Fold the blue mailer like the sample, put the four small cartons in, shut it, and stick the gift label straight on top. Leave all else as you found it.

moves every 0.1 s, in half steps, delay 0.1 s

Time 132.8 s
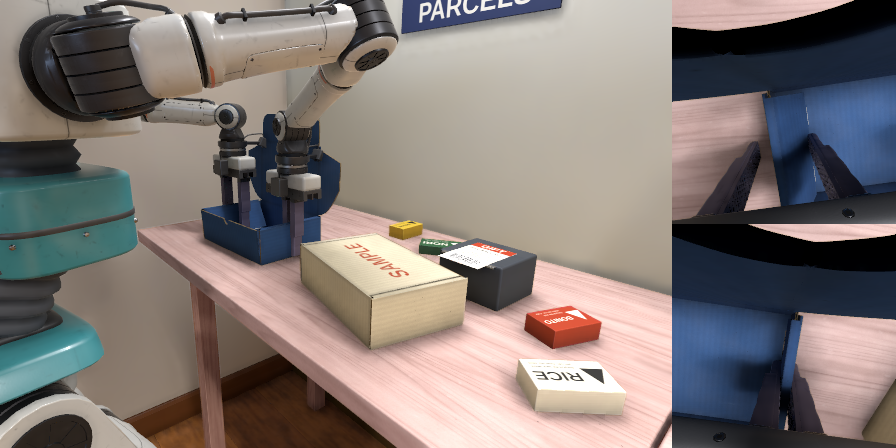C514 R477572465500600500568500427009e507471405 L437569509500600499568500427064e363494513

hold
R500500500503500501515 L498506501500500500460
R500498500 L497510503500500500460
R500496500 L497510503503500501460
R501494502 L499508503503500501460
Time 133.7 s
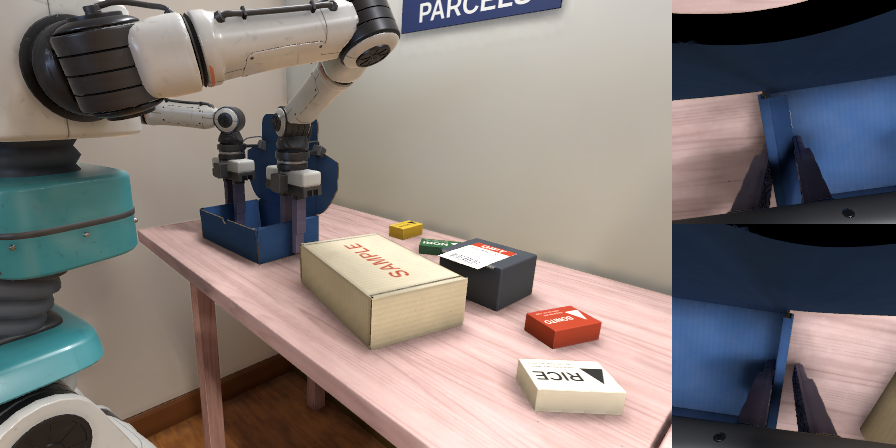C514 R477569465499600501568501427024e507469403 L437570509500600500568499427015e362496513

R499406503e496460480
R496414506e492462486
R497448503498500501500
hold
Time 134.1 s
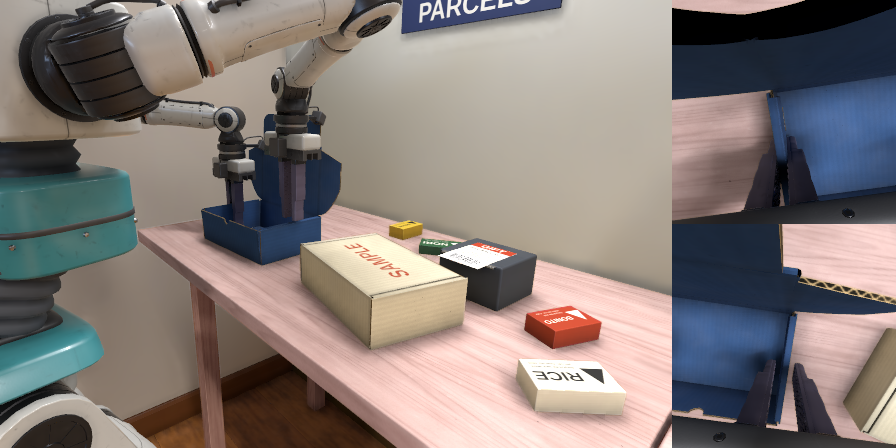C514 R477550465499600502568502427024e507460399 L437570509500600500568500427009e362496513

hold
R501502502
hold
R495500504502498499476
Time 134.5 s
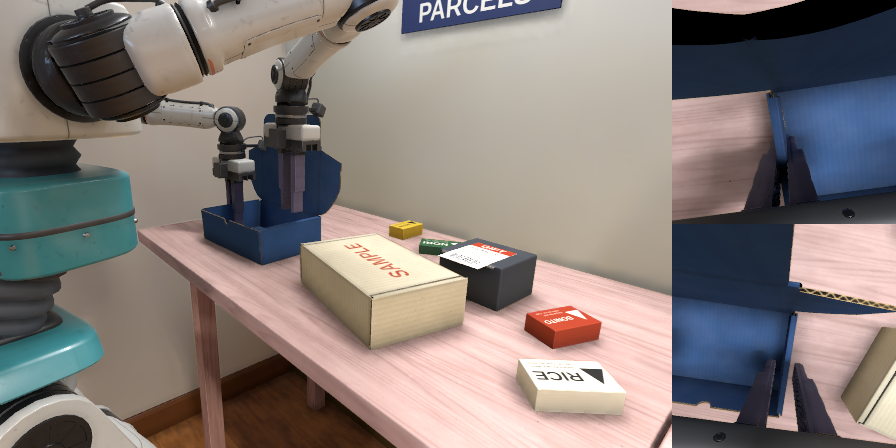C514 R477548466499600501568501427024e506459399 L437570509500600500568500427009e362496513

R472502522515486494500
R446502543529472486500
R433500553535468484500
R432498555535468486500e479482528
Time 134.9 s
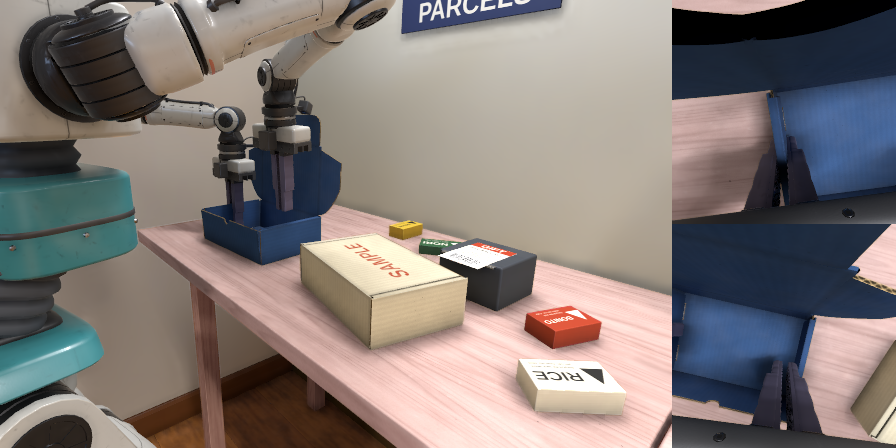C514 R473548469502600509573504432007e505458401 L437570509500600500568500427009e362496513

R433496553535466486500e476484531
R430496551535466486500e477492533
R428498552534466489500e475498536
R430498551534468489500
